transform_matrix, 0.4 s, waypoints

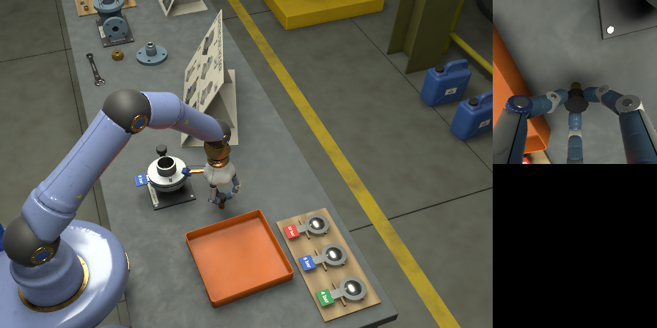R 523 199 54, 0 -1 -100, 68 74 -1, 25, tips 0 -18 145, 19 10 146, -19 11 146. Base. Camera 284 -742 1222, 22 65 -73, 95 -32 0
matrix: -0.735 0.678 -0.002 0.523 0.678 0.735 -0.006 0.199 -0.003 -0.006 -1.000 0.054; gripper: 0.025; thumb: 0.000 -0.018 0.145; index: 0.019 0.010 0.146; middle: -0.019 0.011 0.146
base: 0.000 0.000 0.000

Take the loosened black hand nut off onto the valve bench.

matrix: -0.740 0.673 -0.006 0.523 0.673 0.740 -0.009 0.199 -0.002 -0.011 -1.000 0.047; gripper: 0.013; thumb: 0.000 -0.019 0.146
